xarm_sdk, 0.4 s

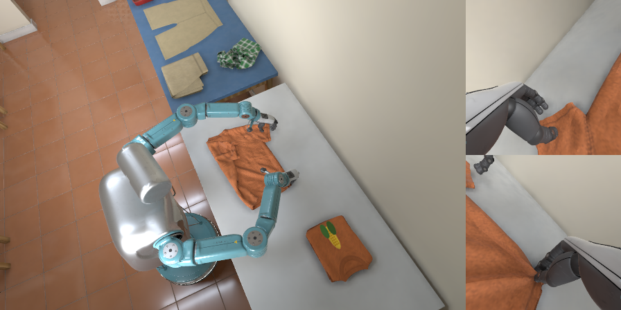R 696 -143 817, 0 0 -100, 100 5 0, 0, tips 14 40 125, 22 49 125, 7 52 126. L 758 167 833, 0 0 -100, -96 29 0, 39, tips 15 -20 124, 21 -74 125, 4 -74 125. Base. Camera 347 -535 2118, 12 46 -88, 87 -47 -12
right.set_servo_cartesian([695.8, -142.6, 817.0, 180.0, -0.2, 92.9])
right.set_gripper_position(0)
right.move_thumb(13.8, 39.5, 125.1)
right.move_index(22.0, 49.4, 125.4)
right.move_middle(6.9, 52.2, 126.3)
left.set_servo_cartesian([758.5, 166.9, 832.9, 179.9, 0.1, -107.1])
left.set_gripper_position(345)
left.move_thumb(15.4, -19.9, 124.1)
left.move_index(21.3, -73.8, 125.3)
left.move_middle(3.8, -74.0, 125.1)
base.move(0.0, 0.0, 0.0)

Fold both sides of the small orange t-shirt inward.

right.set_servo_cartesian([695.9, -142.6, 816.4, 180.0, -0.2, 92.9])
right.move_thumb(20.4, 79.9, 102.7)
right.move_index(17.1, 22.7, 110.6)
right.move_middle(4.8, 37.7, 118.1)
left.set_servo_cartesian([758.3, 165.7, 823.2, 179.9, 0.1, -107.1])
left.set_gripper_position(344)
left.move_thumb(15.1, -20.1, 124.1)
left.move_index(21.3, -73.2, 125.2)
left.move_middle(3.9, -74.0, 125.0)
